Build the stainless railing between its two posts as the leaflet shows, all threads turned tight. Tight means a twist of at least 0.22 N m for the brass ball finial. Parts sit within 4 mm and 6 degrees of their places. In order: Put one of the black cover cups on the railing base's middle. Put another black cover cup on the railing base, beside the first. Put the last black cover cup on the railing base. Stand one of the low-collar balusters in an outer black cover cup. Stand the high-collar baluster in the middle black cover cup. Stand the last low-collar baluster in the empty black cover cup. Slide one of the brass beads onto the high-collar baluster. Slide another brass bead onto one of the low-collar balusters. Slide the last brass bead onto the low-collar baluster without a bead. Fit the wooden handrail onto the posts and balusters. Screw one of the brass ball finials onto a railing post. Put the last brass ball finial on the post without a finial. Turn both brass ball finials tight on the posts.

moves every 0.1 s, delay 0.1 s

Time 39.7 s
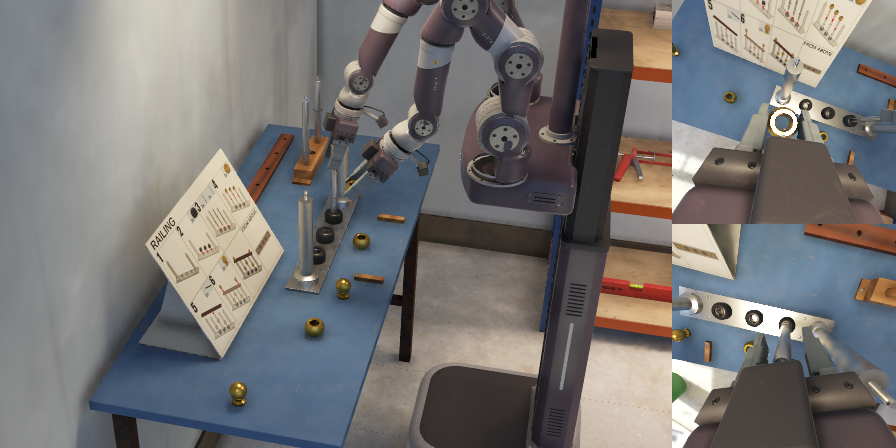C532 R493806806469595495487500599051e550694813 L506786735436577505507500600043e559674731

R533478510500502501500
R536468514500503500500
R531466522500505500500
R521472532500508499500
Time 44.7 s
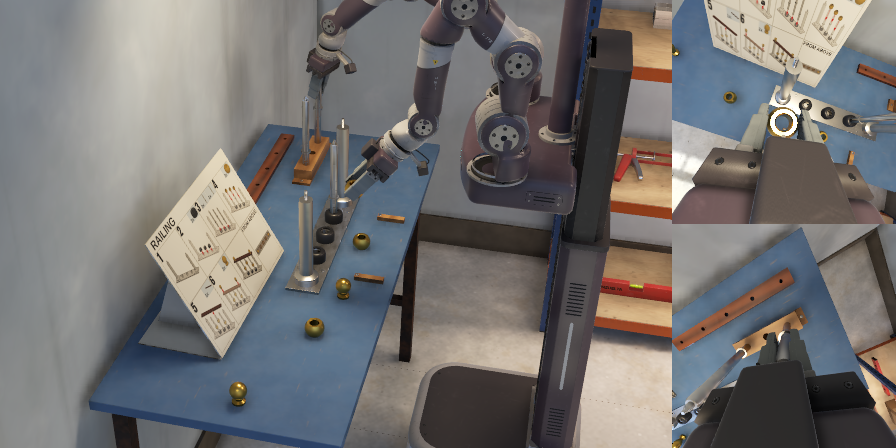C532 R484802900474595517555500583019e548709859 L506786736436577505507500600043e559674731

R491460488500497501500
R483462477500494501500
R478468467500492500500
R475473460500491500500
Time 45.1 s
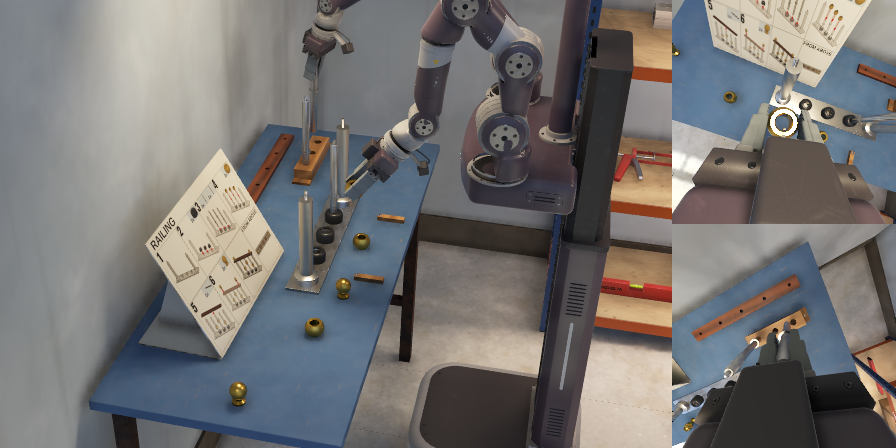C532 R480786895473595516551500586019e549701855 L506786736436577505507500600043e559674731

R476478455500490500500
R479480452500489500500
R484486449499489500500
R488494447499489501500
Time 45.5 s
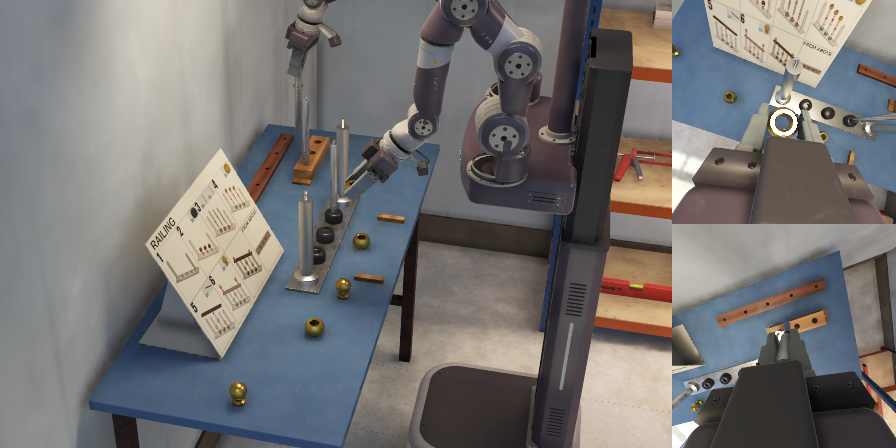C532 R469777877472595512538499592019e546698845 L506786735436577505507500600043e559674731

R493502446500489501500
R498508446500489500500
R503511446499490500500
R507512447499490500500
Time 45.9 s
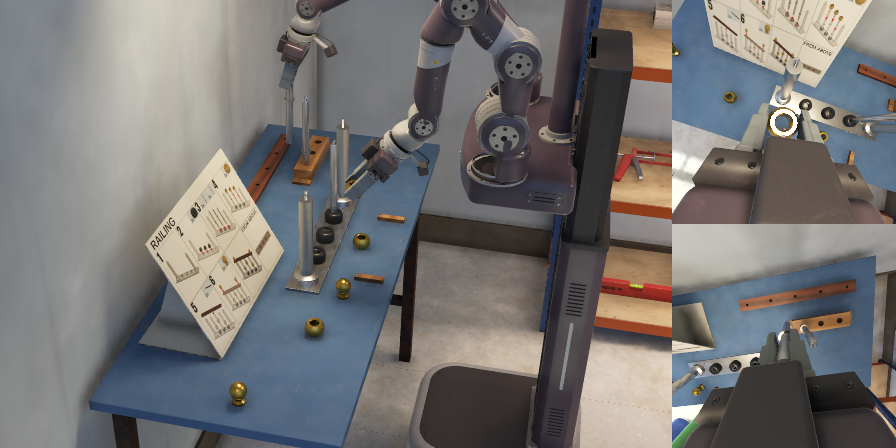C532 R465777854470595508523500597019e545696835 L506786735436577505507500600043e559674731

R512512447500489500500
R515512448500489500500
R517512449499489500500
R520512449499489499500
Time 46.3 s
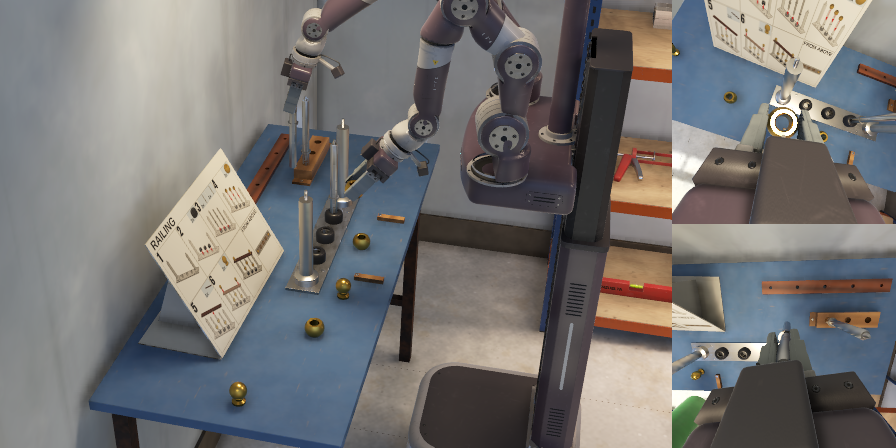C532 R468783831469595503508500600019e546694825 L506786735436577505507500600043e559674731

R521512450500489499500
R522512451500489500500
R523512452499488500500
R524512452499488500500
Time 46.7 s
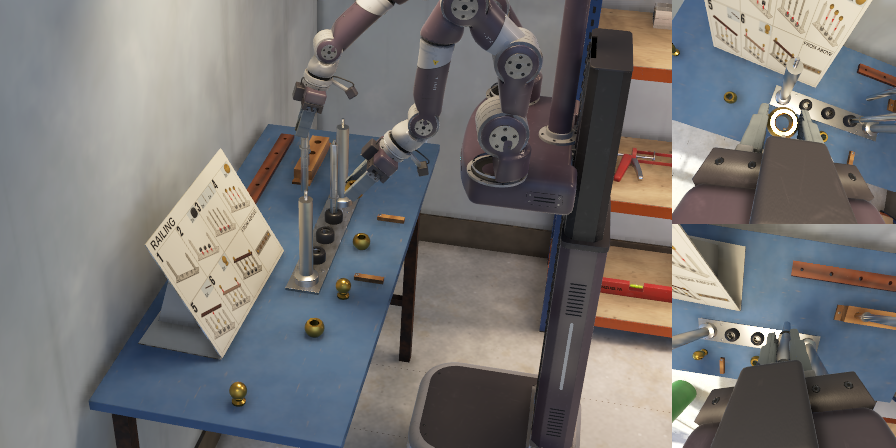C532 R476789809469595498491500600019e549692815 L506786735436577505507500600043e559674731

R523512455500489499500
R520510462500490499500
R516507470500492500500
R511504479499495500500
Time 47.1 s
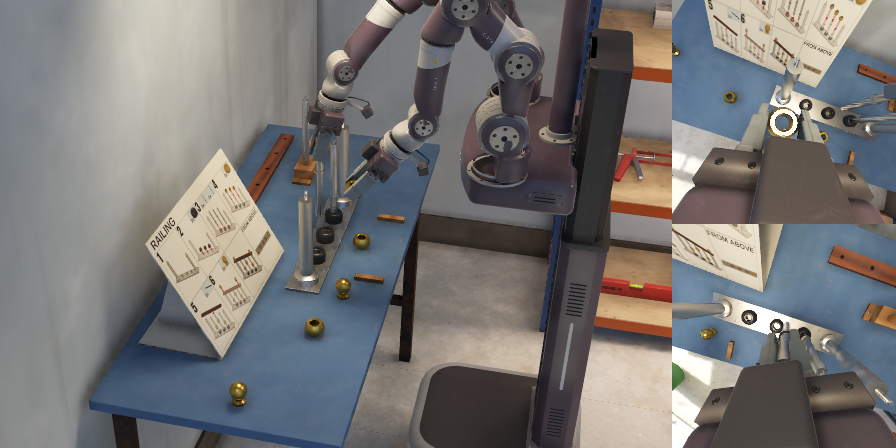C532 R484794789470595493475500597019e551692806 L506786735436577505507500600043e559674731

R507502488499497500500
R504501496
R502500500500499500500
hold
